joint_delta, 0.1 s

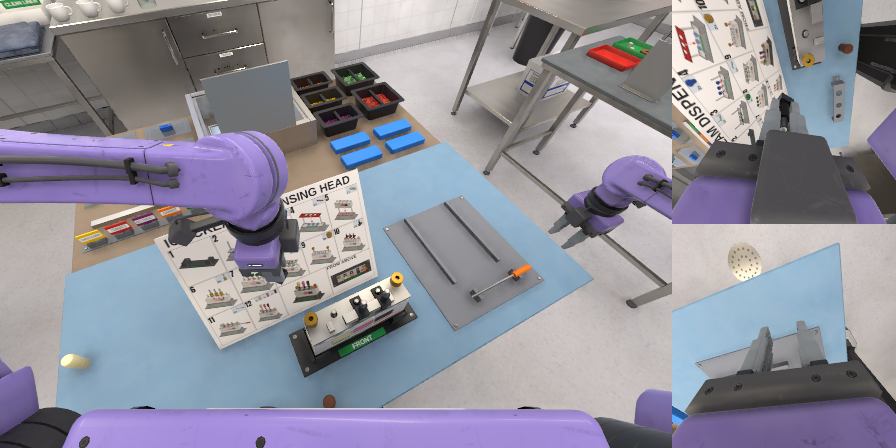R joints 101 68 54 65 -51 -82 -91, 508 -576 91, 0 0 -100, -96 -30 0, 36. L joints 127 43 75 133 -34 -97 24, 322 96 288, 0 1 -100, -100 -1 0, 14. Torso joints 814. Base. Head 0 55. Camera 122 0 695, 57 0 -82, 0 -100 0

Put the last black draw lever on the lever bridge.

R500500500500500500500500 L475440536492495511427486 B500500500 E500499
